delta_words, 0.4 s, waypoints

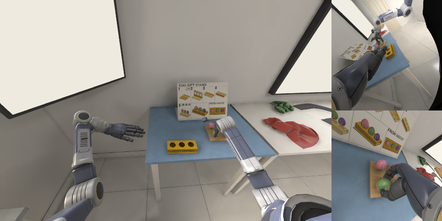R 339 563 510, 5 99 9, 48 -10 87, 34, tips 15 22 124, 24 72 125, 6 71 125, -9 40 64, -21 39 58. L -212 502 386, 30 95 3, -95 30 -11, 30, tips 56 -104 75, 27 -144 97, 4 -153 102, -17 -144 98, -40 -121 88. Camera 1437, 0 59 80, 100 0 0

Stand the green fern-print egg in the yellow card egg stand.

R left 1 up 30 tipaway 0 close 15t501508499i499496499m500494499r500500495l500500497 L right 0 open 1t500500500i500500500m500500500r500500500l499498497
